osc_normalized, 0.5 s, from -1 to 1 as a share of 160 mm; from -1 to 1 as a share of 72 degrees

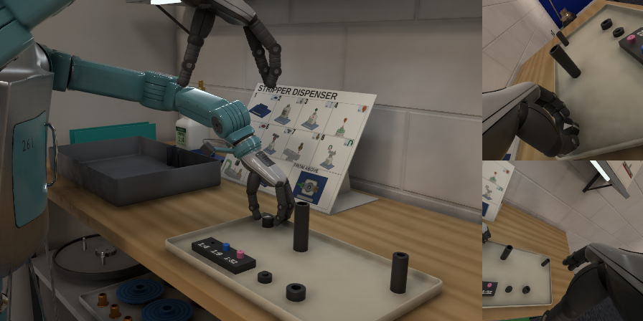R 502 -281 334, 0 0 -100, 100 0 0, 96, tips 15 -12 123, 21 106 124, 4 106 125. L 610 7 27, -1 0 -100, -80 60 0, 34, tips 16 -24 124, 24 -72 125, 6 -72 125. Base. Camera 449 -960 381, 10 97 -23, 99 -11 1

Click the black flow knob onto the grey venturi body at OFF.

[0.000, 0.000, 0.000, 0.000, 0.000, 0.000, -1.00, 0.000, 0.000, 0.000, 0.000, 0.000, 0.000, 0.000, 0.000, 0.000, 0.000, 0.000, -0.018, 0.000, 0.000, 0.000, 0.45, -0.001, -0.040, 0.000, 0.000, 0.037, 0.000, 0.000, 0.033, 0.000, 0.000, 0.000, 0.000]
